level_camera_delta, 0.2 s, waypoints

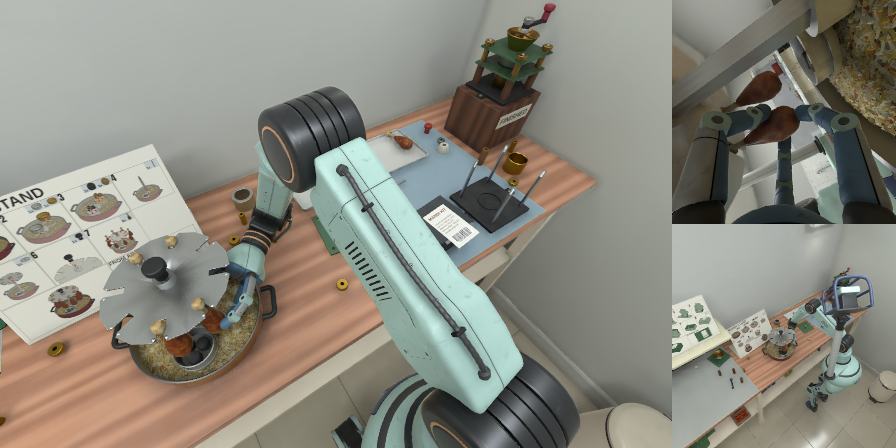R -219 553 212, -31 10 -95, 85 48 -22, 34, tips 0 -25 146, 19 11 146, -24 15 146. Base. Head -32 52. Camera 670, 0 79 62, 100 0 0

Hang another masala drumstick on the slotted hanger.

R500501500500500500519t500491500i511506501m492504501 B500500500
